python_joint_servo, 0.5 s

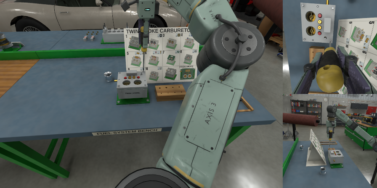R joints 26 120 -74 66 114 -115 119, 750 119 1128, 0 0 -100, 94 35 0, 30. Torso joints 602. Base. Head 13 45. Camera 236 18 1334, 69 15 -70, 22 -98 0
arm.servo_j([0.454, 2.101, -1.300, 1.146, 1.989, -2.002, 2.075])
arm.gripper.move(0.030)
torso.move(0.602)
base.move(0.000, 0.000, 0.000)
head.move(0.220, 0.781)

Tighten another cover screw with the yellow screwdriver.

arm.servo_j([0.439, 2.095, -1.298, 1.128, 1.972, -2.016, 0.921])
arm.gripper.move(0.022)
